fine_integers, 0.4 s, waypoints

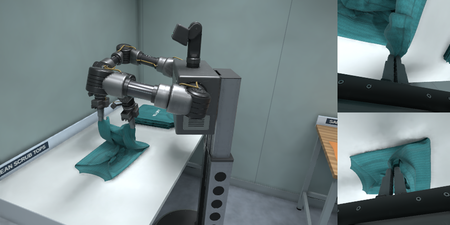R 538 -173 997, 3 7 -100, -41 -91 -8, 5. L 347 -83 996, -11 -24 -97, -39 -88 26, 3. Base. Camera 226 1158 1598, -5 -92 -39, -100 5 3
53773,-17343,99662,-29949,6402,-252,520,34748,-8306,99624,28218,-5974,-835,325,0,0,0

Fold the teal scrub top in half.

55829,-12887,95214,-30596,6548,-106,671,36775,-3904,95193,27964,-5945,-909,515,-6,0,1
